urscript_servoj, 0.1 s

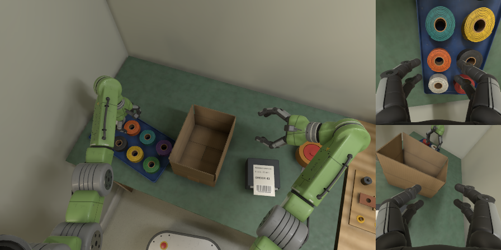R joints 31 9 65 34 116 -143 34, 577 -259 1114, 26 79 -56, 90 0 43, 66, tips 19 -41 147, 18 41 147, -18 41 147, -18 -41 146. L joints 8 20 48 32 43 -124 10, 610 274 945, 0 0 -100, -91 41 0, 71, tips 18 44 147, 18 -44 147, -18 -43 147, -18 43 146. Torso joints 784. Base. Camera 190 -119 1901, 41 13 -90, 16 -98 -6
servoj([0.5444, 0.1655, 1.1309, 0.5951, 2.0259, -2.4949, 0.5960]) # right
rq_move(121) # right
set_thumb([0.019, -0.041, 0.147]) # right
set_index([0.018, 0.041, 0.147]) # right
set_middle([-0.018, 0.041, 0.147]) # right
set_ring([-0.018, -0.041, 0.146]) # right
servoj([0.1459, 0.3432, 0.8428, 0.5537, 0.7554, -2.1596, 0.1831]) # left
rq_move(111) # left
set_thumb([0.018, 0.044, 0.147]) # left
set_index([0.018, -0.044, 0.147]) # left
set_middle([-0.018, -0.043, 0.147]) # left
set_ring([-0.018, 0.043, 0.146]) # left
set_torso([0.784])
set_base([0.000, 0.000, 0.0000])

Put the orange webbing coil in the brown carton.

servoj([0.5441, 0.1670, 1.1294, 0.5947, 2.0250, -2.4943, 0.5954]) # right
set_thumb([0.019, -0.042, 0.147]) # right
servoj([0.1464, 0.3415, 0.8065, 0.5625, 0.7287, -2.1145, 0.1559]) # left
rq_move(110) # left
set_middle([-0.018, -0.043, 0.146]) # left
set_ring([-0.018, 0.042, 0.146]) # left
set_base([0.000, 0.000, -0.0003])
